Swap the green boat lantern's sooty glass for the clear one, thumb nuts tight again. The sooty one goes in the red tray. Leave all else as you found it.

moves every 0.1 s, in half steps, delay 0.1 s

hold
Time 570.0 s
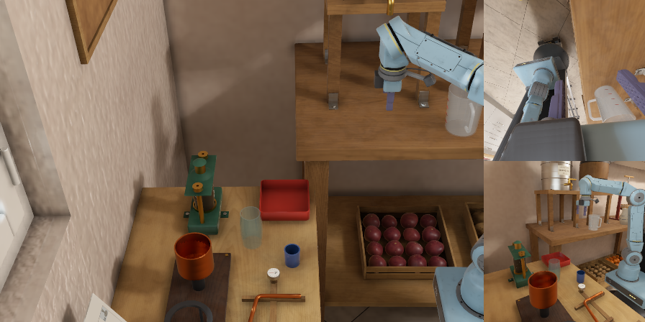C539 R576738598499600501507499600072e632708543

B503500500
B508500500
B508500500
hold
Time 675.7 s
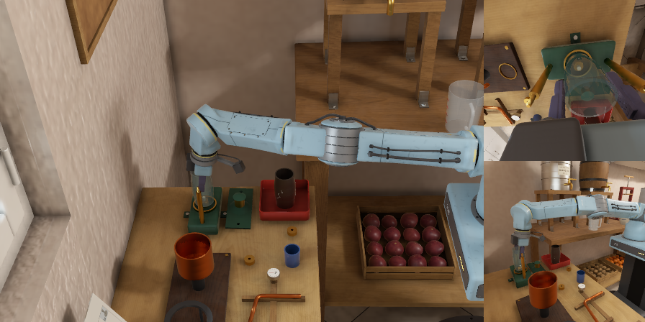C539 R451774567483598499494500600057e537720539

R500518500
R500516500
R500508500
R500504500
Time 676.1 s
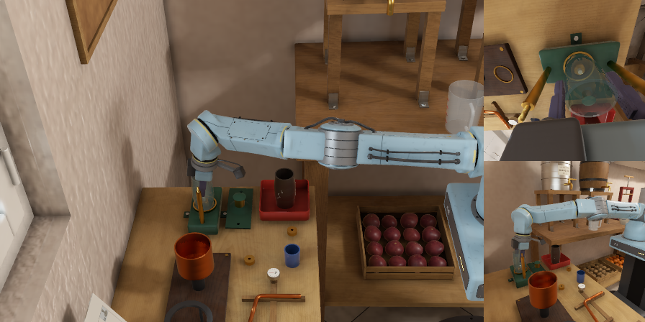C539 R451777567482598499494500600057e536722539

hold
hold
R500504500500500500510
hold
hold
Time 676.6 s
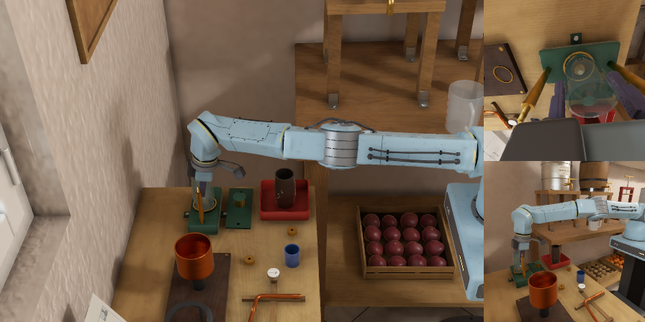C539 R451778567483598499494500600065e536722539

hold
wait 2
R500492496
R500482491
R500460491
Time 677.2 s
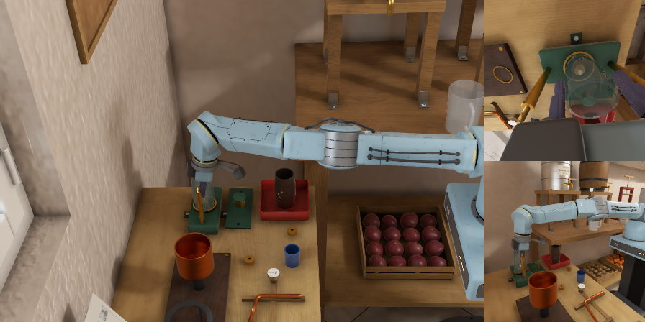C539 R451778567482598499494500600067e536722538

R501442497
R510438502500502500500
R520448504e508458470
R534474507500504500500e510458449
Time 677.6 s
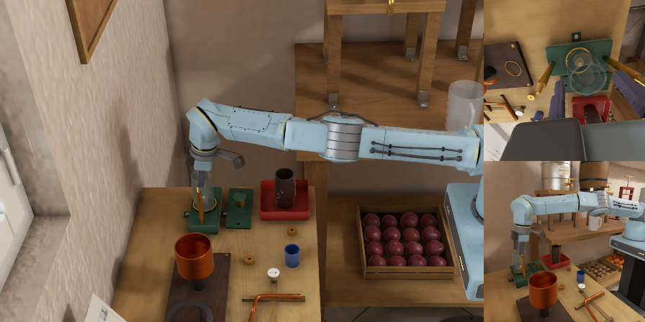C539 R452767566482598499495500600067e537715537

R549496511500506500500e511458438
R560512512500506500481
R572526513500506500500
R582540515500508500500
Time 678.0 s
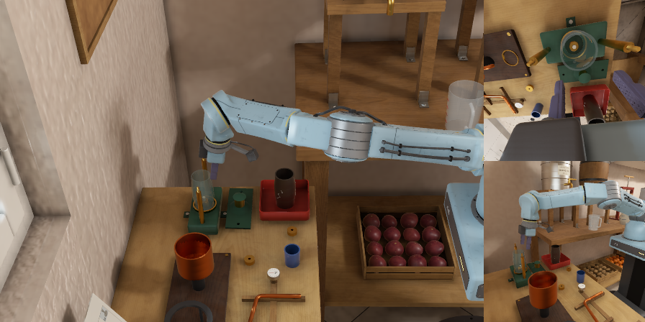C539 R462764568482598499498500600067e540706524

R584552516502508499500e513484452
R582562515501508497500e509500461
R560566512501506497500
R536564508500504500500
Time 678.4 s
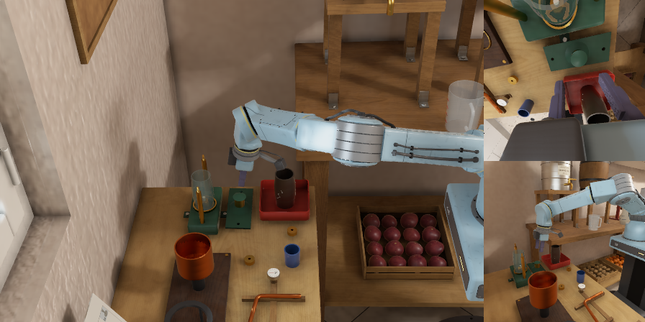C539 R479775571482598500504500600048e543701514

R517550503500502500500
R505532502
R500514500
hold
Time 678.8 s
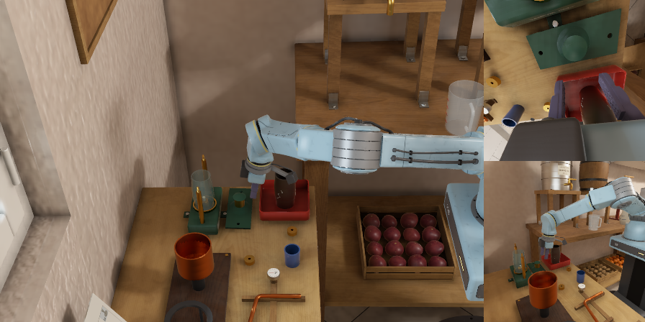C539 R484786572482598501506500600048e542705513

hold
hold
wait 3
R492506502501500502500
R481512502500498504500
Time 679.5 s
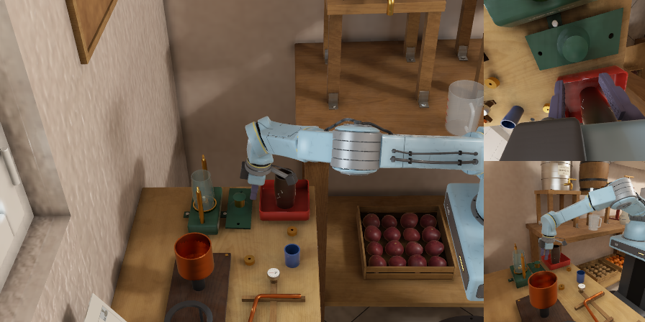C539 R484787572482598501506500600048e542705513

R464524503500496509500
R453530504501496513500e489536514
R458532504501496511500e492538510
R470530501500498509500
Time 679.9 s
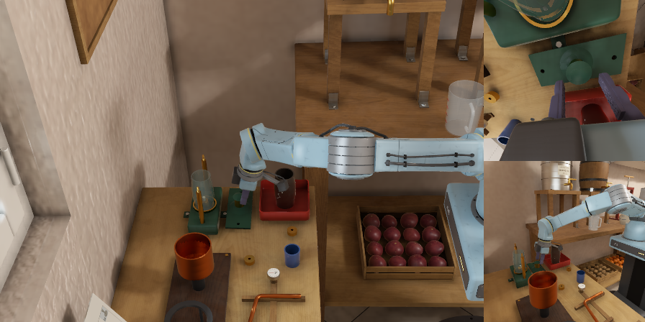C539 R476792572475597501503500600048e540711516

R481524502
R490516502
R497510503
R499502507
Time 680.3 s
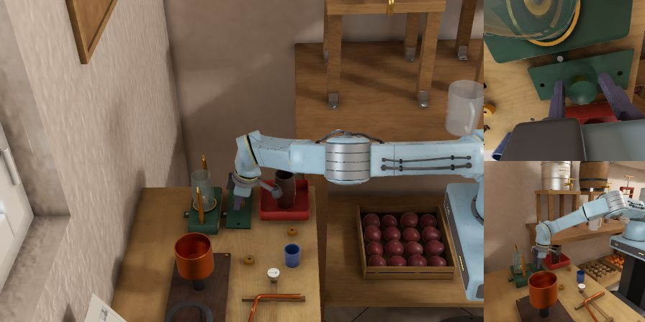C539 R473797573473596501503500600048e538716518

hold
hold
R500500500500500500460
R500500500500500500460
